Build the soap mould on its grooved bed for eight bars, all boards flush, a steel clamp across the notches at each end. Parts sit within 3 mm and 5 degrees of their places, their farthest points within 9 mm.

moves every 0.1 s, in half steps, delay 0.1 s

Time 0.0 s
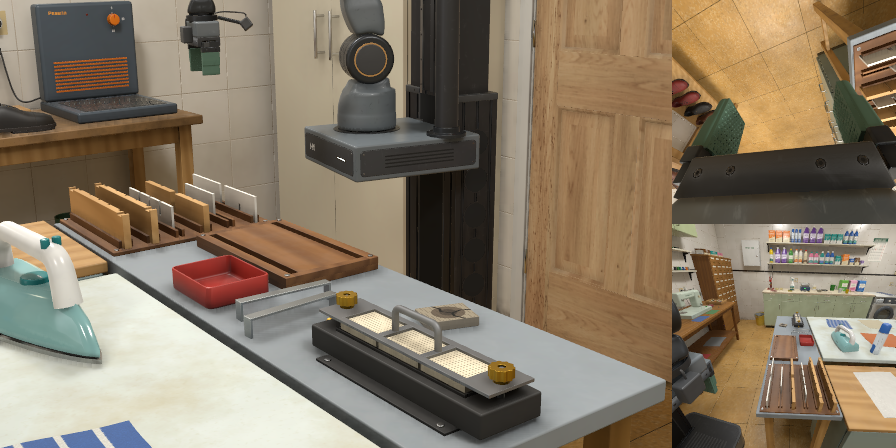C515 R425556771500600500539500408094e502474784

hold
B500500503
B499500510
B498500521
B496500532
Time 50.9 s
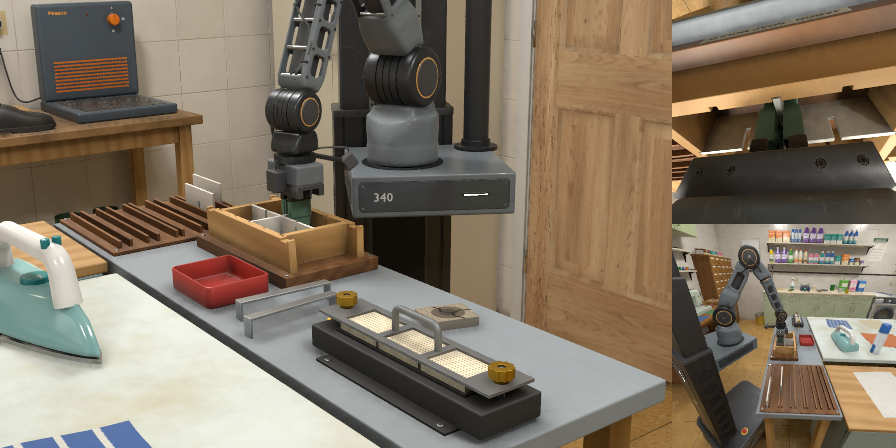C515 R481606624500600499556499417005e506483656

hold
R500502500500500503511
hold
R500502500500500500500
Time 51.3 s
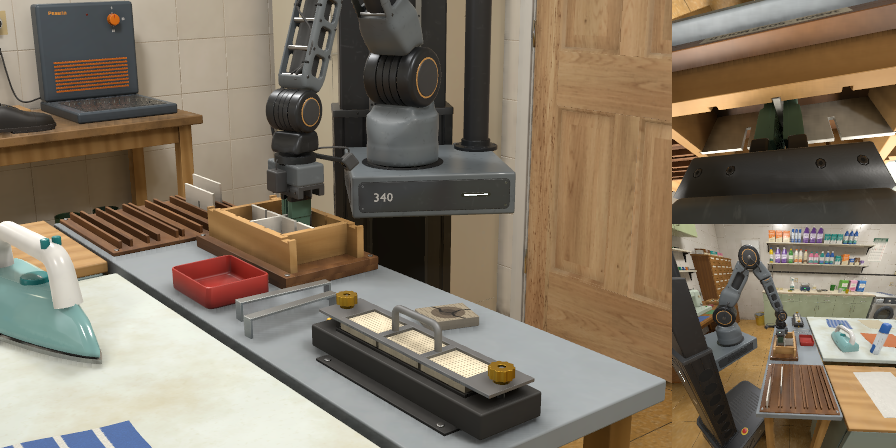C515 R481606624499600499556500417005e506483656

hold
R499492498
R500478500
R497460503
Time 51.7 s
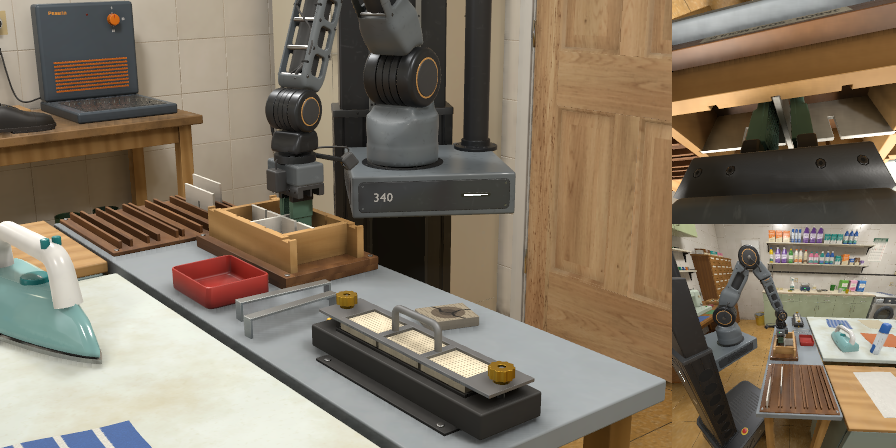C515 R481606624499600499556500417016e506483657

R497440508
R487432522500500500504
R471444549
R456462575500506500500
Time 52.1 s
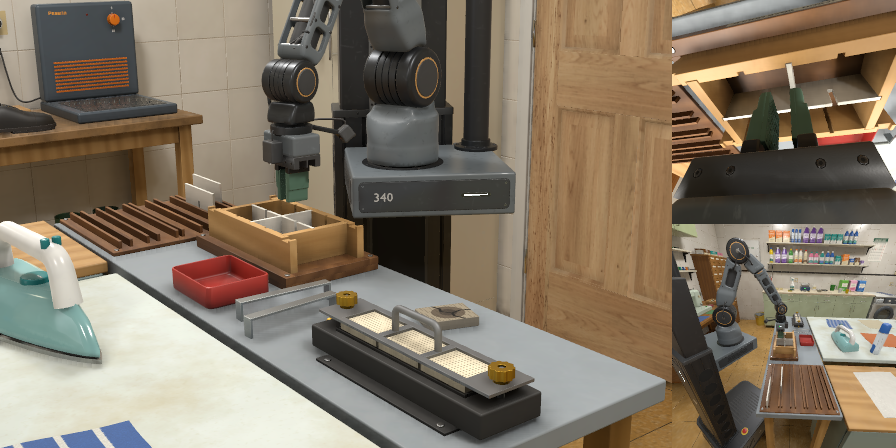C515 R479593627499600499557500418016e512478666

R446482594500520500500
R441496603502540499500
R441508606502562499500
R440514608503578500500
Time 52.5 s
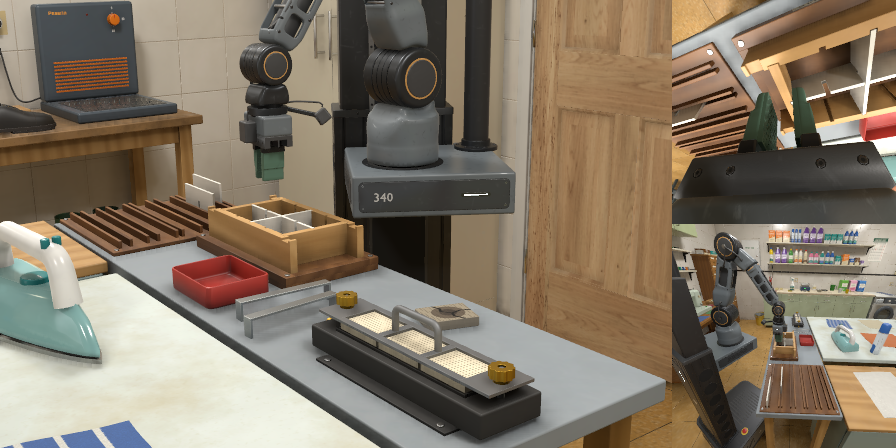C515 R467590647500600499538499407020e514475676

R440518608503584500500
R440518608501586502500
R441518606501586502500
R441518606502586499500
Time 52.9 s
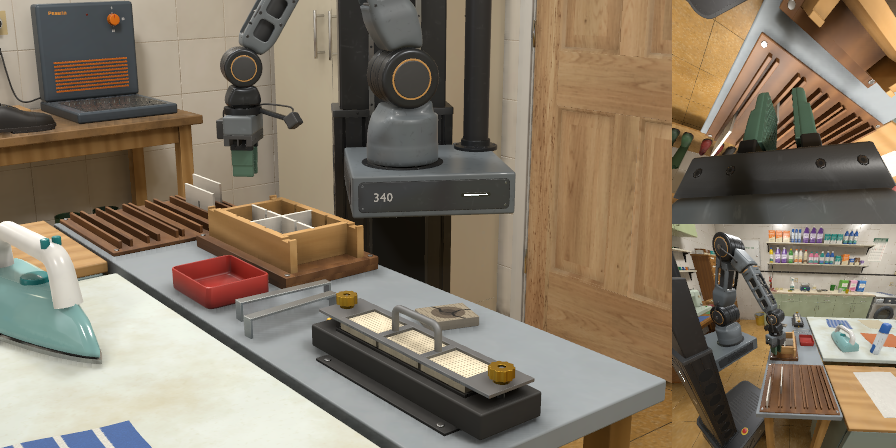C515 R454593670500600499477499403020e506476681

R438520606502586499500
R440522605501578502500
R444524601501562502500
R453526586503542500500
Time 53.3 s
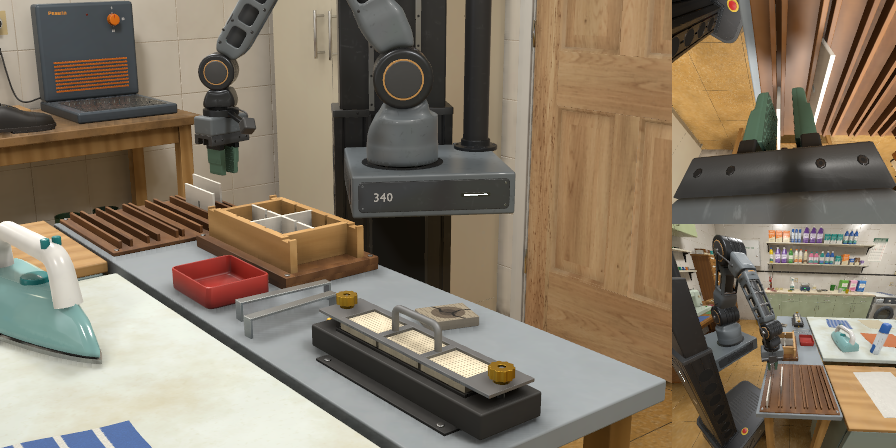C515 R441597692500600499427499432020e496481688

R467526557502522499500
R482520531501508502500
R492510512501502502500
hold
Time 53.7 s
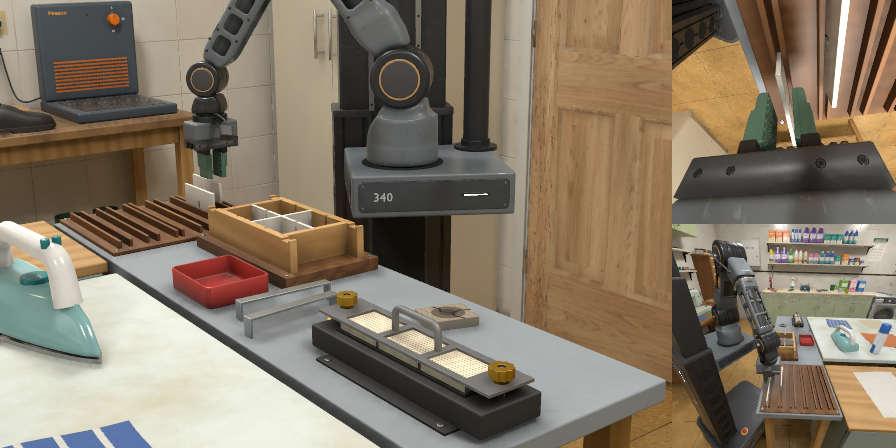C515 R435601703500600500418500443020e488486694

hold
R500500500
R500506500
R500518500
R500528500
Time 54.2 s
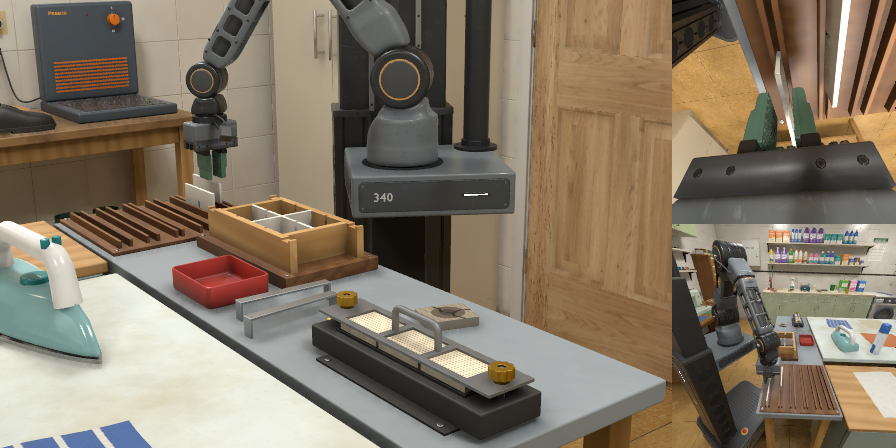C515 R435602703500600500418500443020e487486695

R500534500
R500532500500502500480
R500522500
R500512500
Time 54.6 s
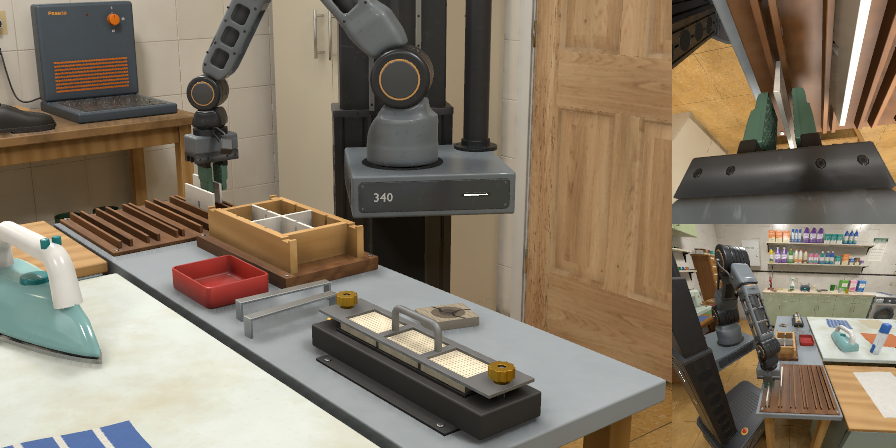C515 R435608703500600500417500444020e482489695

hold
hold
hold
hold
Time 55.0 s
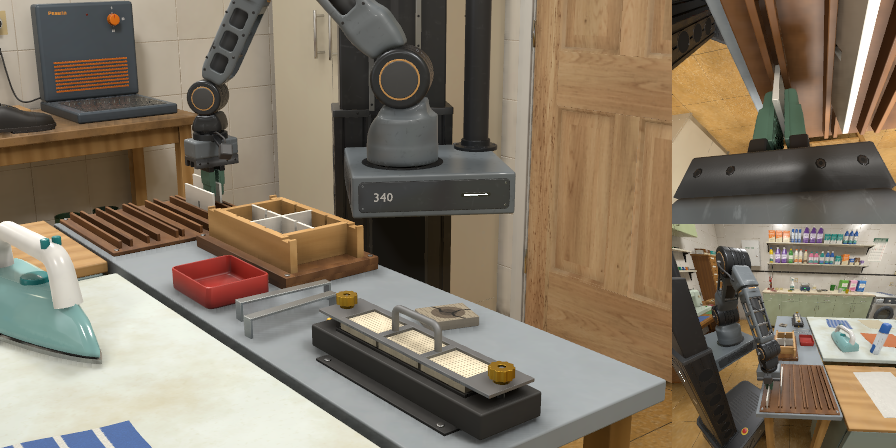C515 R435610703500600500417500444005e481490696

hold
hold
R500484500
R502466499
R503444492500498500500
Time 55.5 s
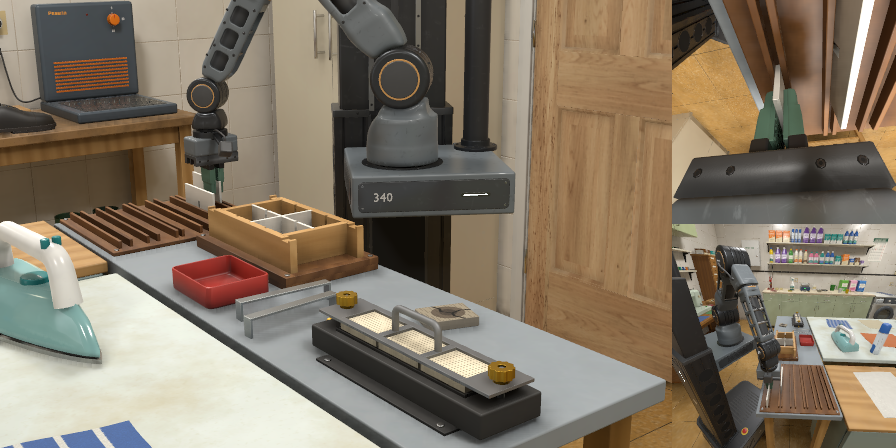C515 R435608703500600500417500444005e482490696

R510428481500494500500
R526426454500478500500
R539436426500460500500
R549454407500438500500
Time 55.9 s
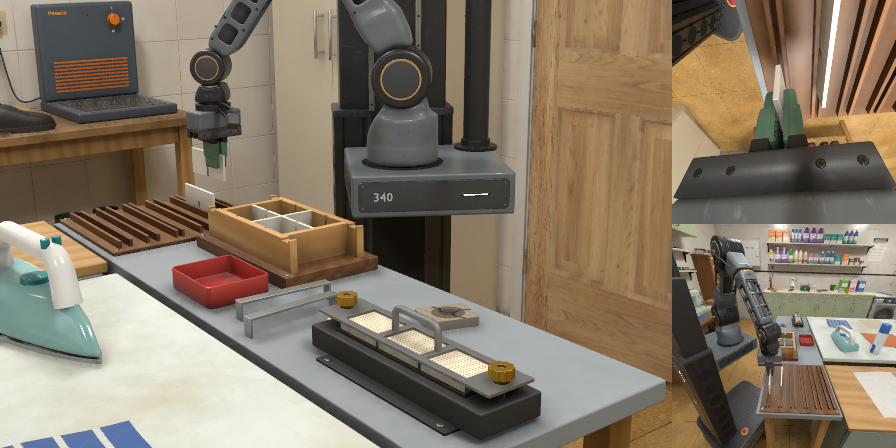C515 R439593696499600500424500435005e494482692

R556468396499420498500
R561480390499412498500
R562488388499410498500
R561492390499410498500
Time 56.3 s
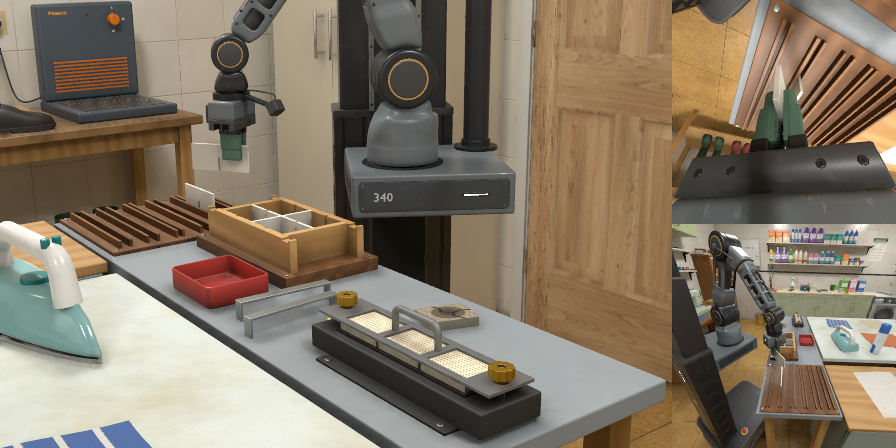C515 R451587674499600500473500404005e507476684

R561494390499412498500
R562500388499414498500
R562504388500420500500
R557514395500442500500
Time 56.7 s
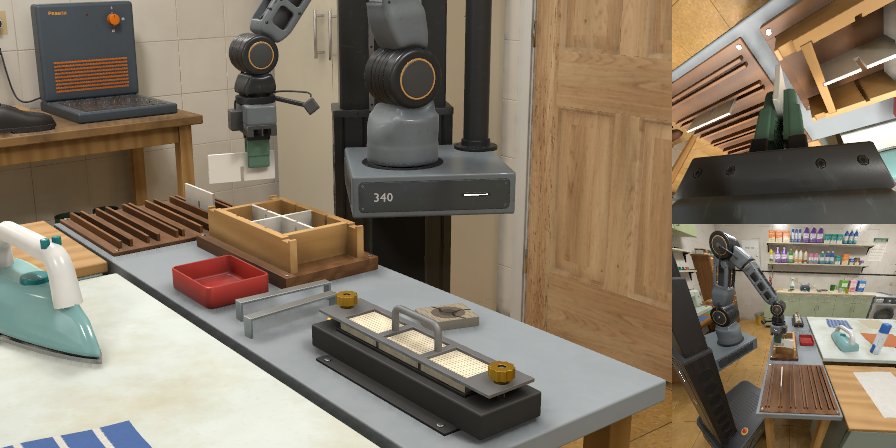C515 R465586651500600500536500407005e515474679

R551524409499466498500
R533530437499484498500
R517528467
R505518488
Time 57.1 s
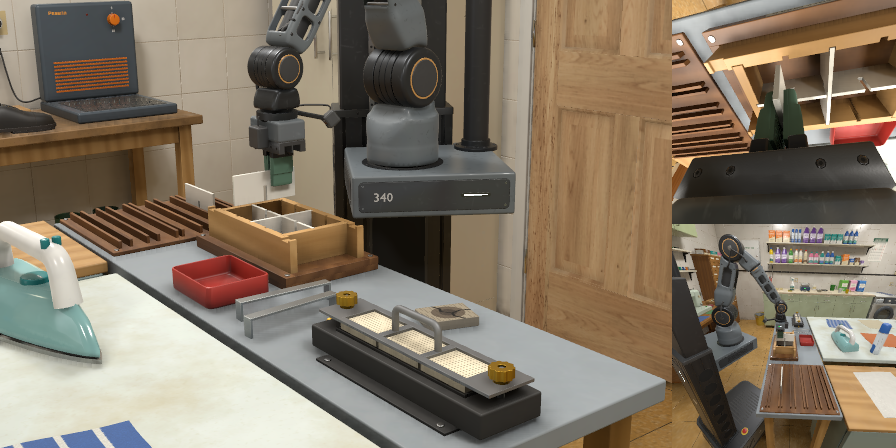C515 R474591634500600501556501417005e514476672

hold
R500502500
hold
hold
R500504500498500501500
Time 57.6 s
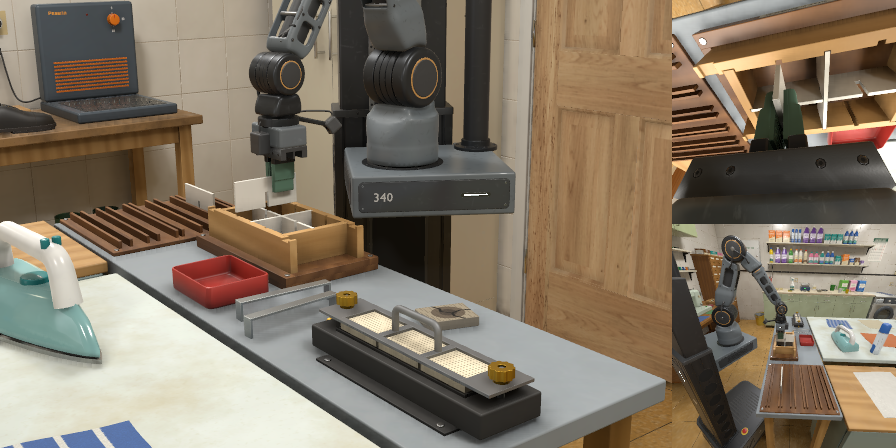C515 R474592634500600500556500417005e512477670

R500510500
R500514500
R499516498
R500526500
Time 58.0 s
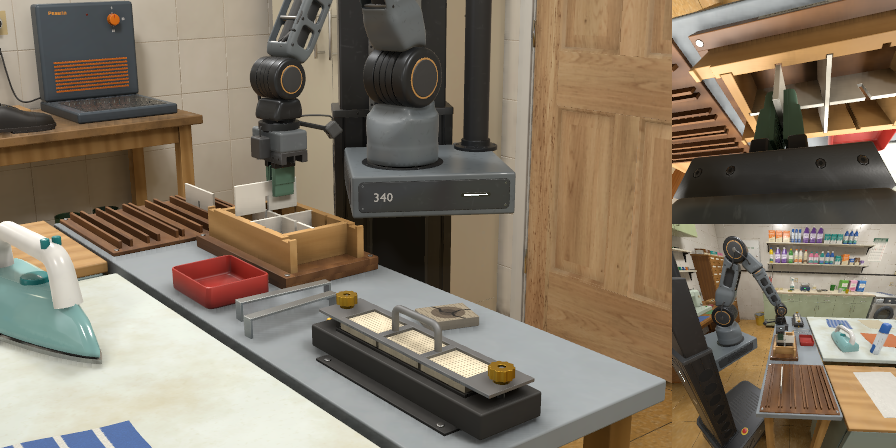C515 R474595633499600499556500417005e511477669

R500534500
R500530500
R500522500
R500526500
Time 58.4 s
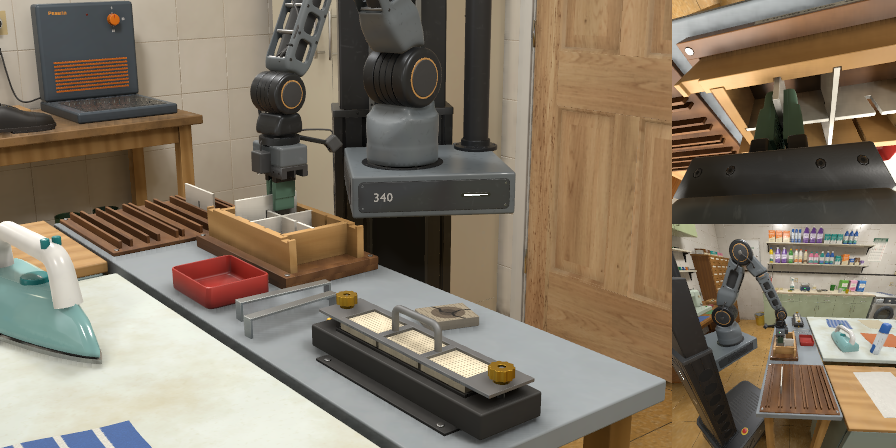C515 R474601633499600500556500417005e507479665

R500532500
R500526500
R500514500
R500506500
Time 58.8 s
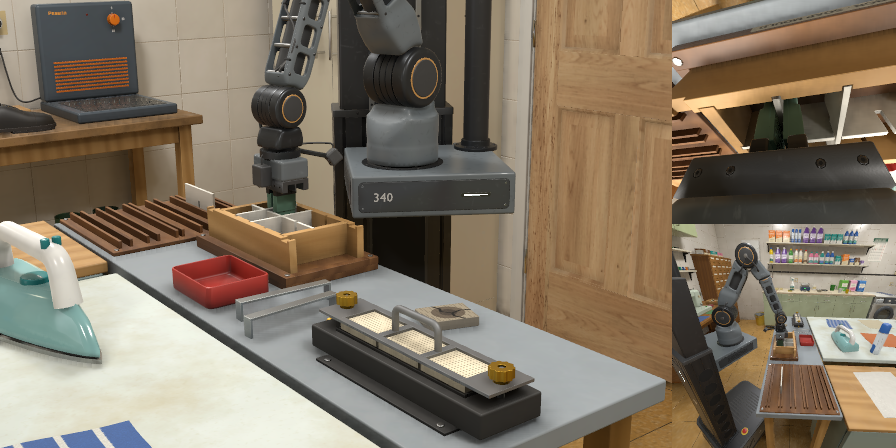C515 R474606634499600499556500417005e503482661

hold
hold
hold
R499502498500500500511
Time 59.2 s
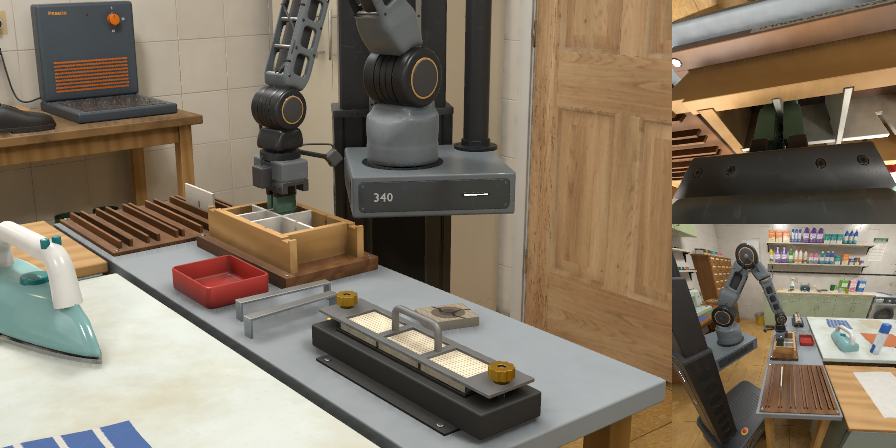C515 R474607634499600500556500417005e503482661

hold
hold
hold
hold
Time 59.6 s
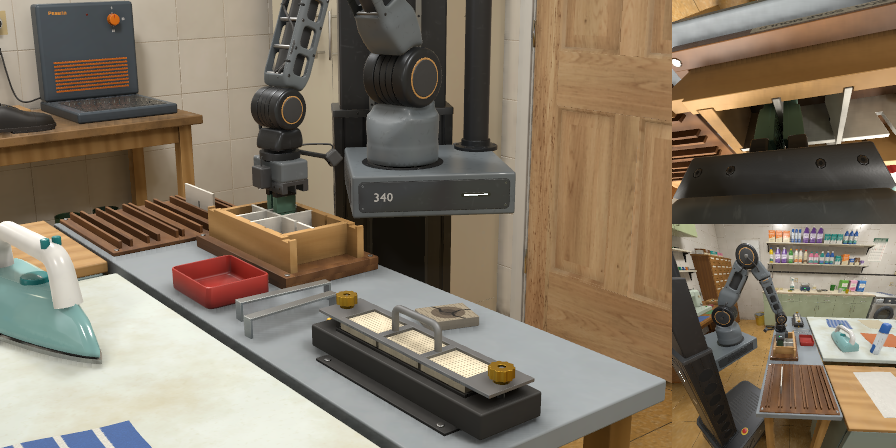C515 R474607633500600500556500417008e503482661

hold
R501498502
R501484502
R500466500
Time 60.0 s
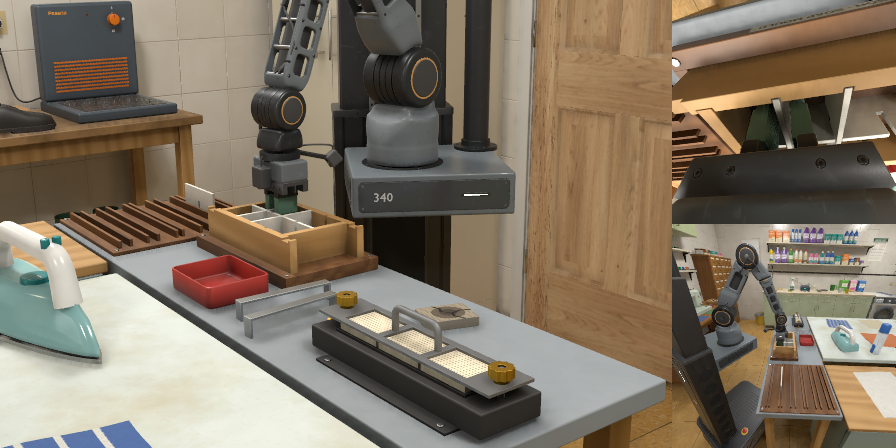C515 R474607633500600500556500417016e503482661

R495438504500508500500
R491414511500520500504
R477416528500536500500
R461436547500552500500
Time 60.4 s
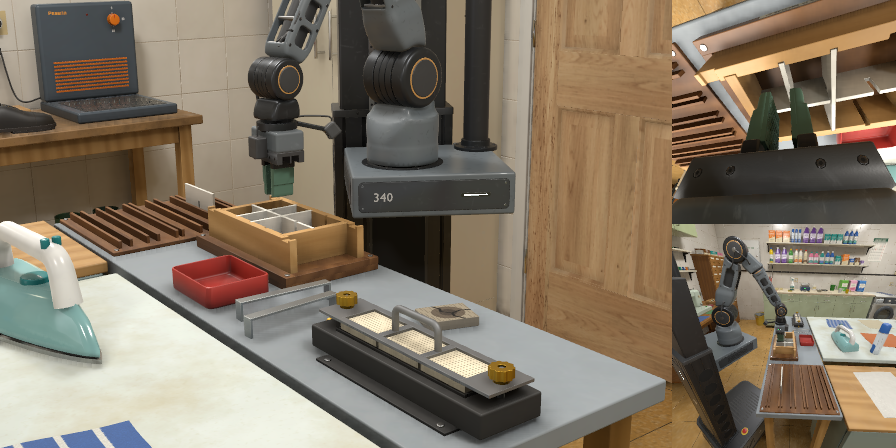C515 R473592635499600499548500412016e511477669

R444470567500570500500
R433500582500584500500
R427520590502590499500
R425530591502592499500
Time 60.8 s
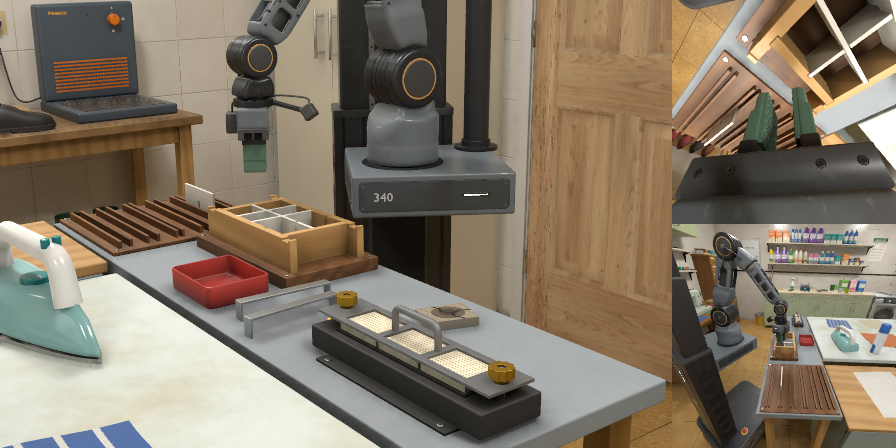C515 R460587650499600499496499400020e513475677

R427534592500592500500
R428536591500590500500
R430540590501580502500
R431542586503566500500
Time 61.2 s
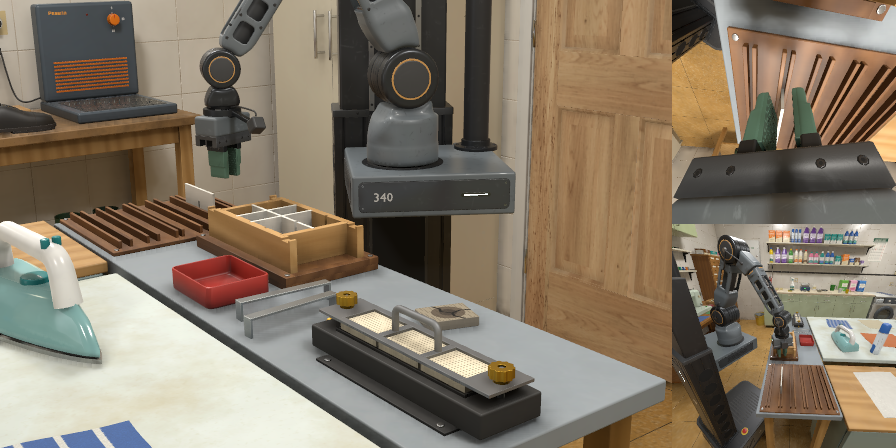C515 R444594669500600499435499424020e500479680

R448538566500542500500
R467532542500518500500
R486520520
hold
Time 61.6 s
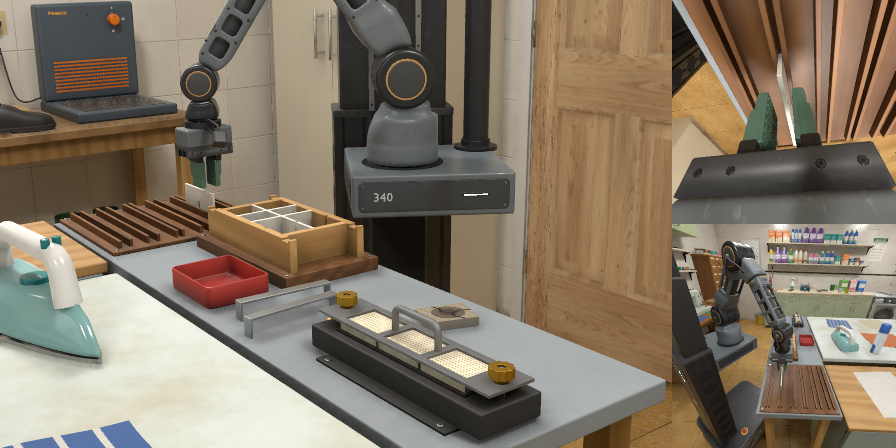C515 R435601681501600499418500443020e488485685

R498502501501500502500
hold
R500502500
R500510500
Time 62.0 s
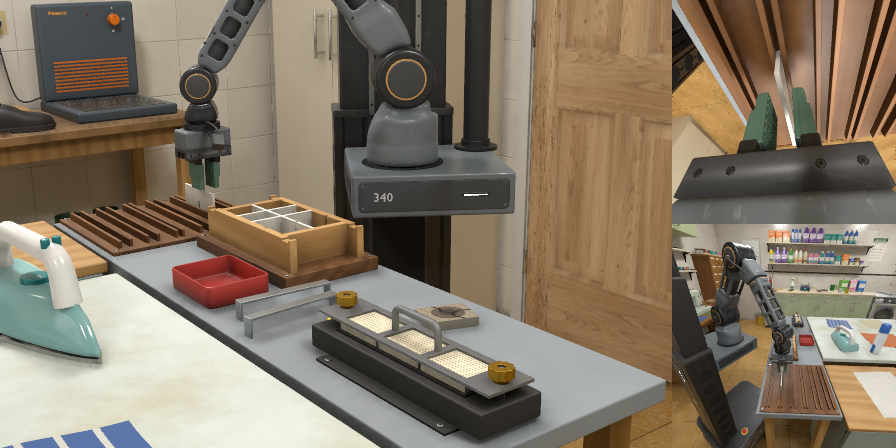C515 R434601682500600500418500443020e487486685

R500524500500502500500
R500532500
R500534500500500500480
R500528500
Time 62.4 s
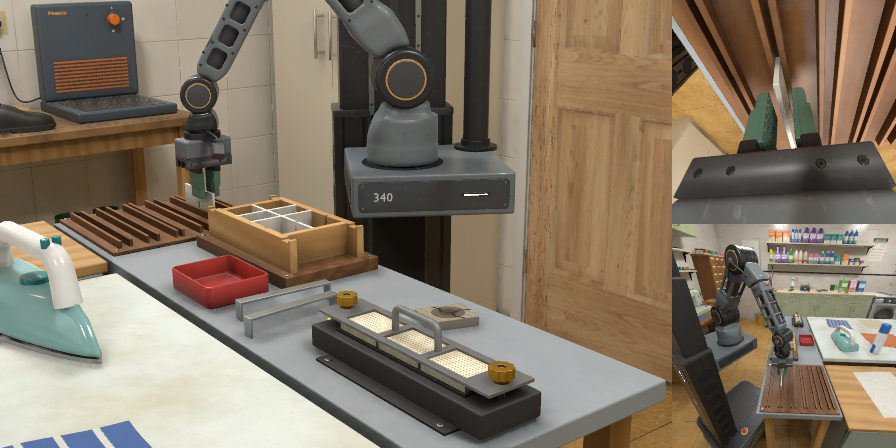C515 R434607682500600500417500444020e484488685

R500518500
hold
hold
R500500500
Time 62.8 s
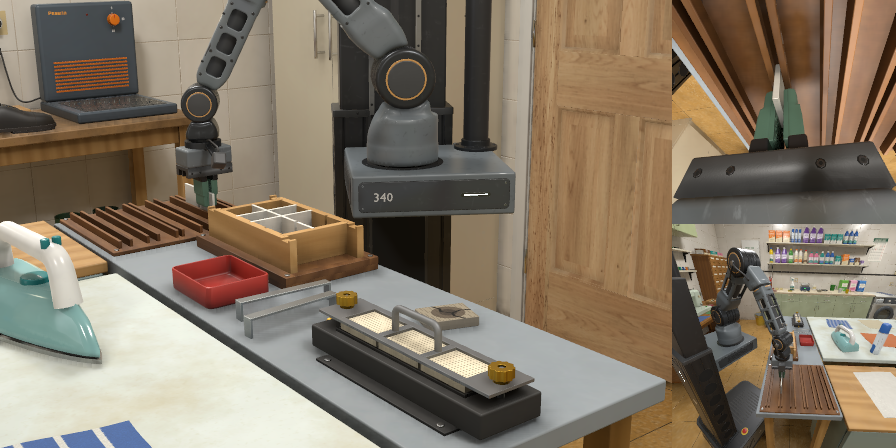C515 R434610682500600500417500444005e481490685

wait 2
R500484500
R502466499
R508444491
R517432477
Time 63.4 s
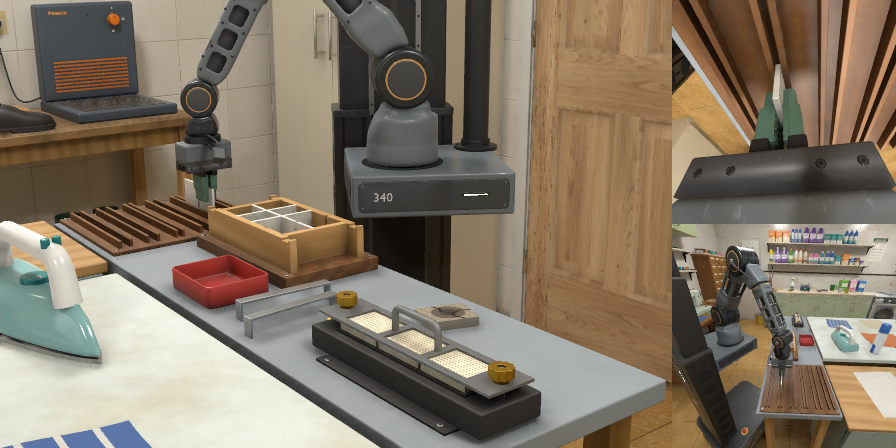C515 R434606682500600500417500444005e483488685

R538434449500492500500
R558444423500480500500
R571458407500456500500
R578472401499432498500
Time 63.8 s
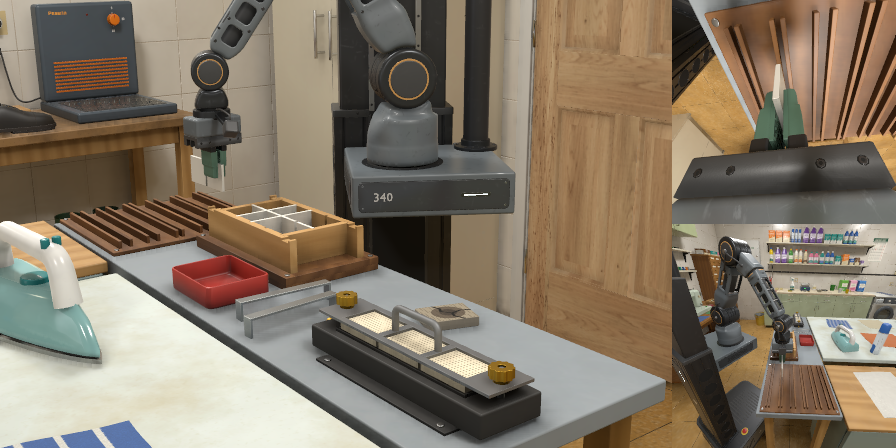C515 R442593672499600500421500438005e498480681

R580482399499416498500
R580488397499410498500
R580492397499408498500
R580496397500408500500
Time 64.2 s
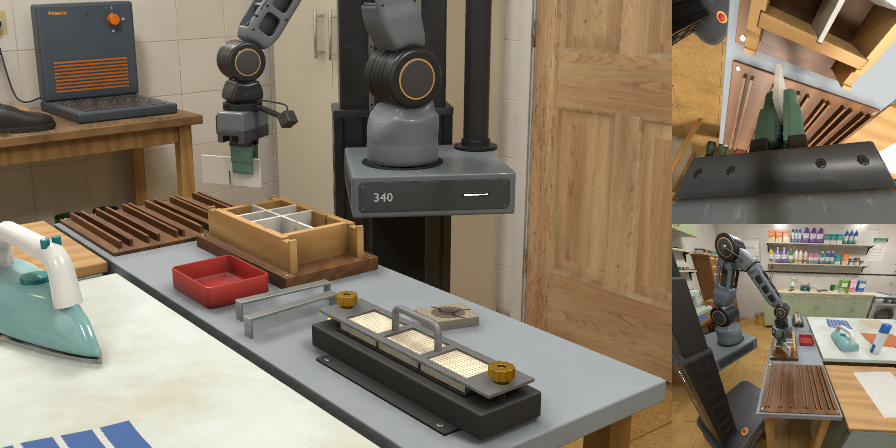C515 R459588650499600500468500405005e510476676

R581500395500408500500
R580502397500412497500
R577508402500428497500
R567516413499448498500
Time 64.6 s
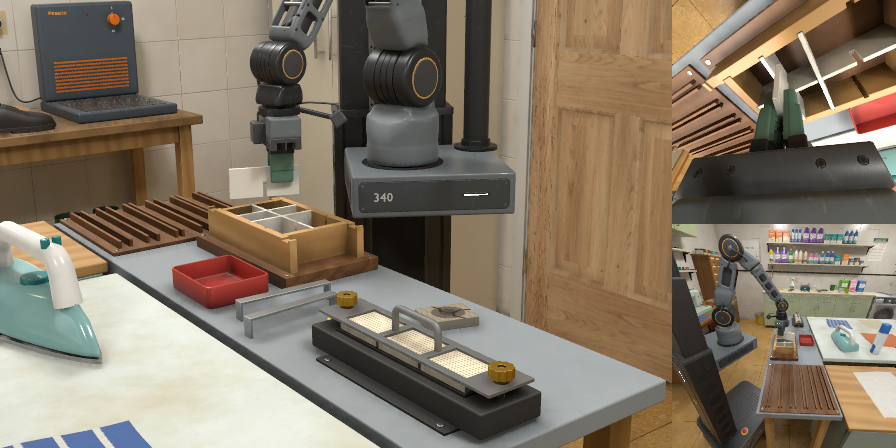C515 R477588628499600500533501406005e515476671

R547522438497470500500
R525522465499486498500
R511514485
R503506495
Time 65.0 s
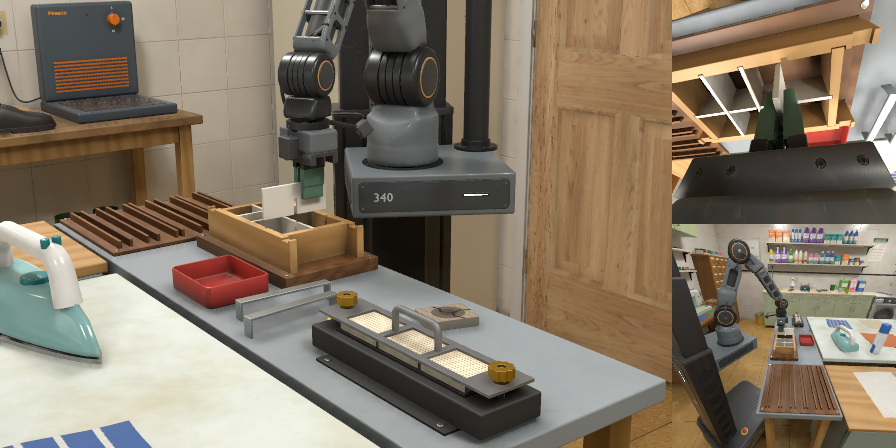C515 R487591615500600500556500417005e516478663

hold
hold
R497504500498500501500
R496510498
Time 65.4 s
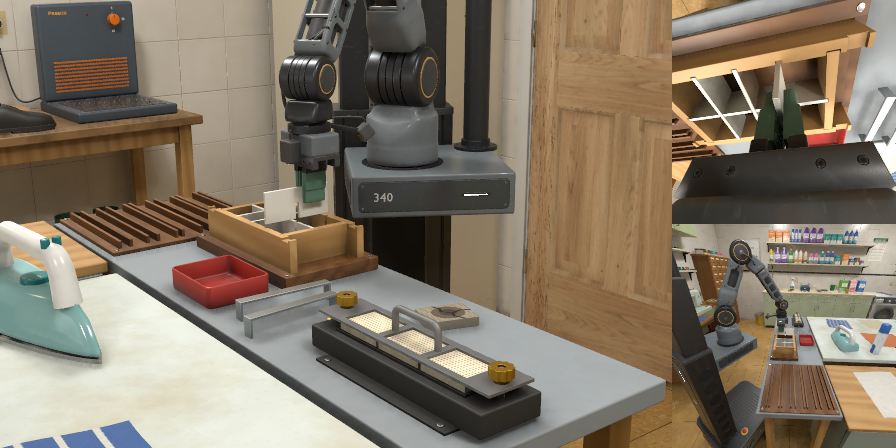C515 R488592614500600500556500417005e515478662

R499514498
R499516498
R500524500
R500532500
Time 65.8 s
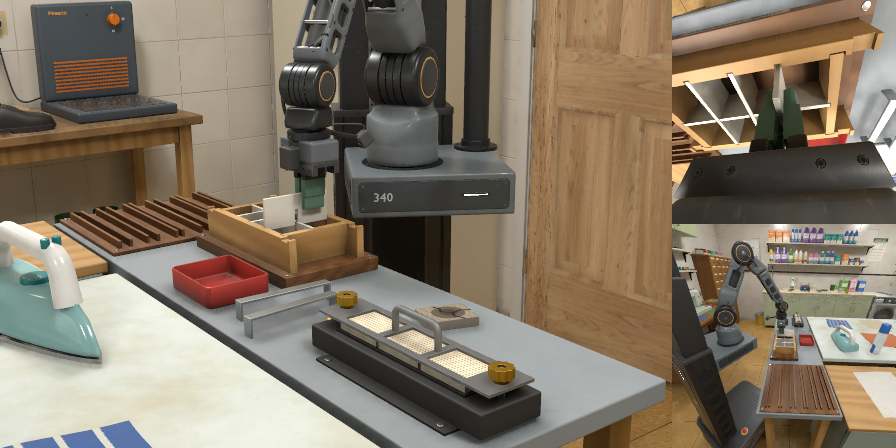C515 R487596614500600499556500417005e514479660

R500530500
R500524500
R500526500
R500532500
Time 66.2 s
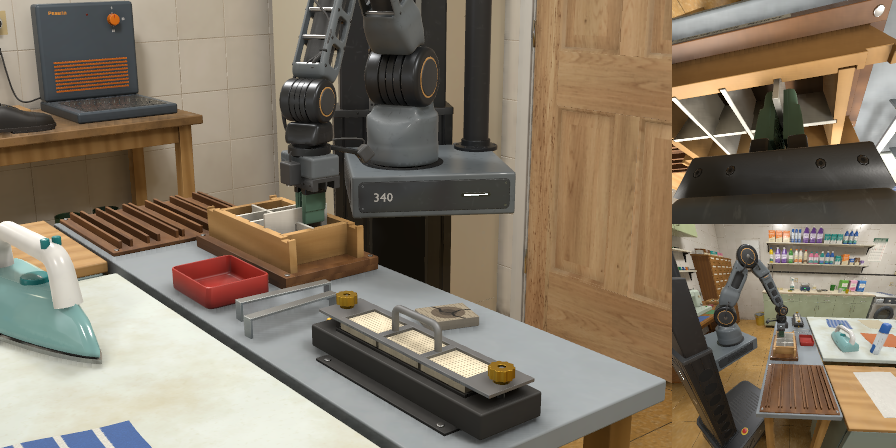C515 R487602614500600499556500417005e511482655

R500526500
R500516500
hold
hold
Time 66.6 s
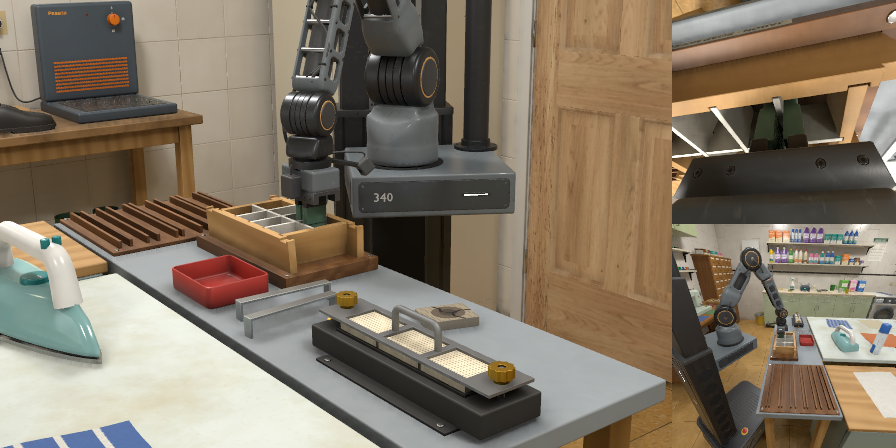C515 R487607614500600499556500417005e509484652

hold
R499502498498500501511
hold
hold
hold
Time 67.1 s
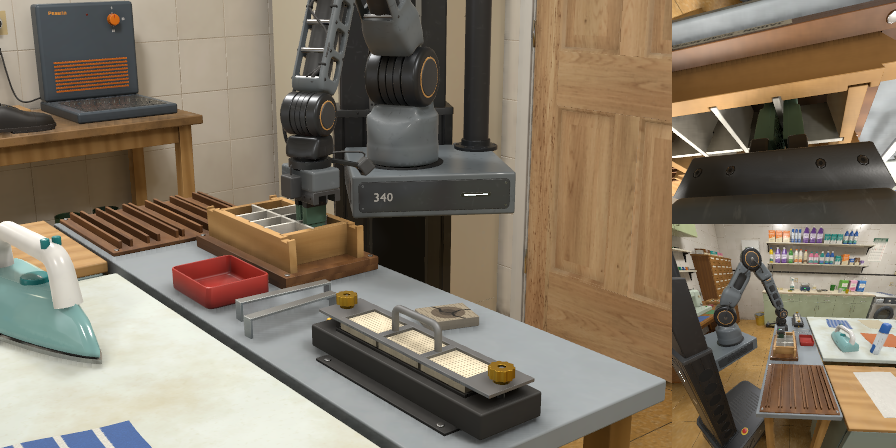C515 R487607614500600499556499417009e509484652

hold
hold
R500488500
R500472500
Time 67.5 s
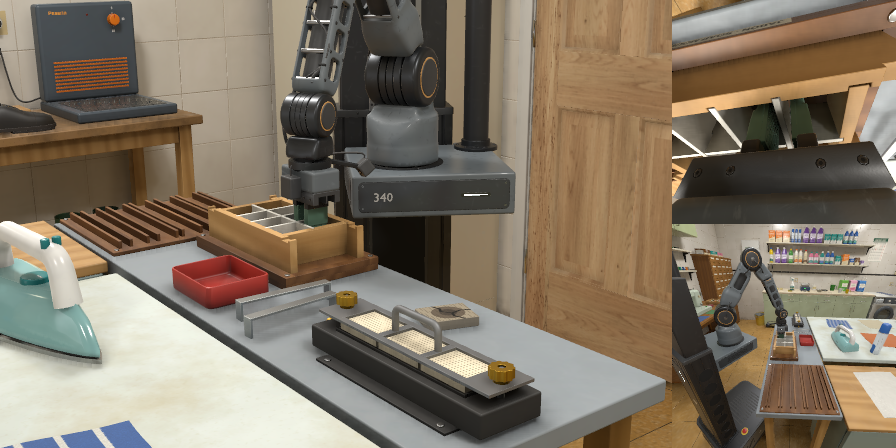C515 R487607614499600499556499417016e509484651

R500454497
R499442490
R496448464501500502515
R494466429
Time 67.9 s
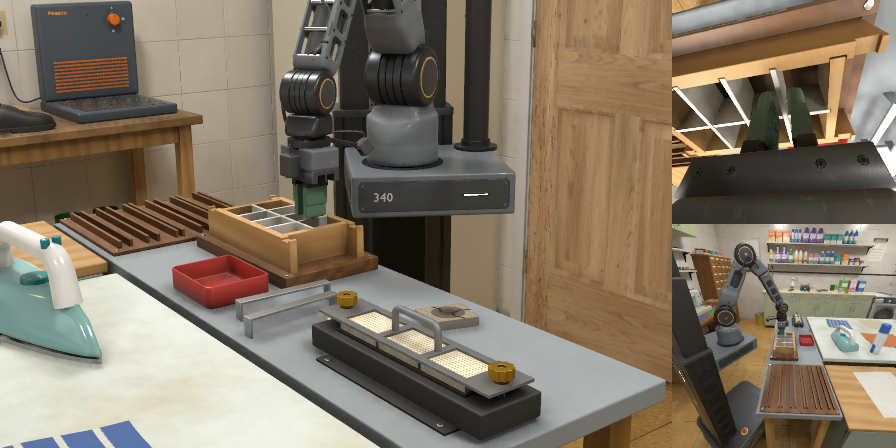C515 R487596612499600498556499417016e513480657

R492488399502498499500
R490506382500496497500
R489520377500494500500
R489528374500494500500
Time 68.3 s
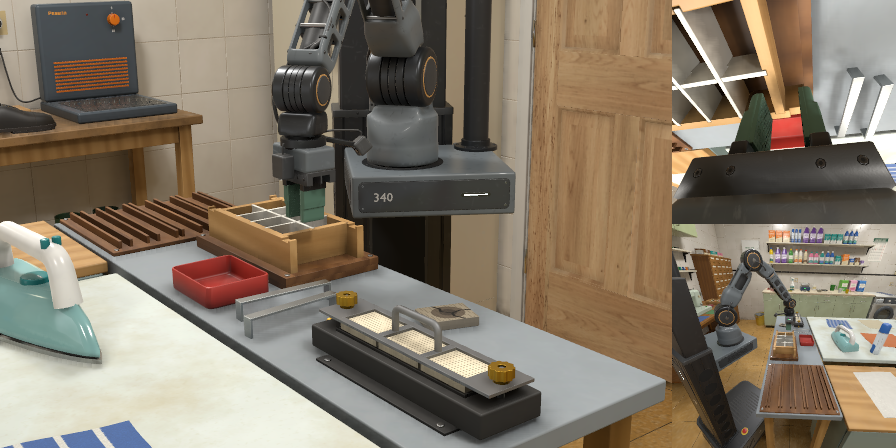C515 R485594590500600500558500418031e512485648

R489530374
R491532376499496498500
R490534379
R489538383498496501500
